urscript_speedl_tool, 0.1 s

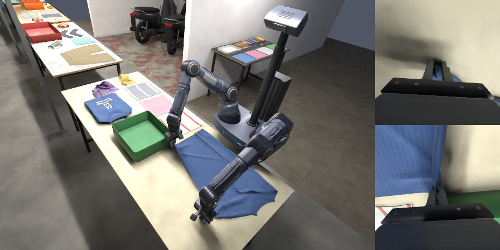R -23 1000 970, 0 100 0, -77 0 -64, 5. L 156 1033 489, 0 100 0, -64 0 77, 20. Base. Camera 1045, 5 64 76, 100 -8 0

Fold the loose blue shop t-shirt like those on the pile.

speedl(in_tool([0.000, 0.000, 0.000, 0.00, 0.00, 0.00]), a=5) # right
rq_move(245) # right
speedl(in_tool([0.001, 0.001, -0.007, 0.00, 0.00, 0.00]), a=5) # left
rq_move(221) # left
set_base([0.000, 0.000, 0.00])
